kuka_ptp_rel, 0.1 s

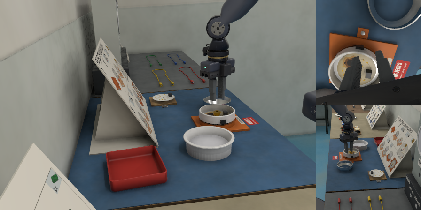R joints 39 37 100 0 43 43, 373 -255 898, 0 -1 -100, -99 -14 0, 27. Torso joints 526. Base. Camera 961 537 1225, -40 -85 -34, -90 44 -5

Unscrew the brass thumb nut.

PTP_REL {A1 -1.79, A2 0.49, A3 -0.33, A4 0.77, A5 0.08, A6 -6.17}
